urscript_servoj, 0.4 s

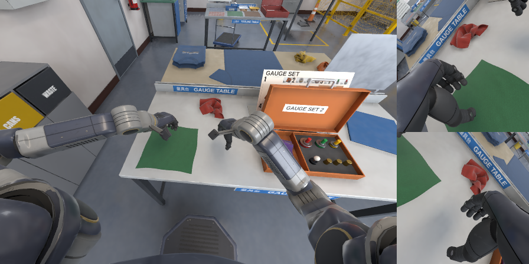R joints 31 41 -63 116 24 -96 32, 454 -73 121, 0 0 -100, 96 29 0, 69, tips 15 5 124, 21 91 126, 4 88 125, -12 88 122, -27 85 109. L joints 63 87 -100 119 53 -51 46, 462 161 128, 8 -3 -100, -92 39 -8, 44, tips 15 -18 125, 21 -76 126, 4 -76 126, -13 -77 121, -28 -79 109. Torso joints 552. Base. Head 5 52. Camera 108 7 606, 61 5 -79, 9 -100 0
servoj([0.5450, 0.7193, -1.1034, 2.0207, 0.4127, -1.6797, 0.5523]) # right
rq_move(71) # right
set_thumb([0.015, 0.005, 0.124]) # right
set_index([0.021, 0.091, 0.126]) # right
set_middle([0.004, 0.088, 0.125]) # right
set_ring([-0.012, 0.088, 0.122]) # right
set_little([-0.027, 0.085, 0.109]) # right
servoj([1.0948, 1.5149, -1.7378, 2.0778, 0.9336, -0.8823, 0.8058]) # left
rq_move(139) # left
set_thumb([0.015, -0.018, 0.125]) # left
set_index([0.021, -0.076, 0.126]) # left
set_middle([0.004, -0.076, 0.126]) # left
set_ring([-0.013, -0.077, 0.121]) # left
set_little([-0.028, -0.079, 0.109]) # left
set_torso([0.552])
set_base([0.000, 0.000, 0.0000])
set_head([0.0878, 0.9081])

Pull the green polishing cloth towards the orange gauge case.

servoj([0.3357, 0.7632, -1.1209, 1.9027, 0.3392, -1.6490, 0.7038]) # right
rq_move(129) # right
set_thumb([0.015, 0.014, 0.125]) # right
set_index([0.021, 0.081, 0.126]) # right
set_middle([0.004, 0.076, 0.125]) # right
set_ring([-0.012, 0.077, 0.122]) # right
set_little([-0.027, 0.079, 0.109]) # right
servoj([1.1972, 1.5505, -1.7800, 2.0053, 1.0754, -0.8190, 0.6437]) # left
rq_move(140) # left
set_ring([-0.013, -0.076, 0.121]) # left
set_little([-0.028, -0.078, 0.109]) # left
set_torso([0.553])
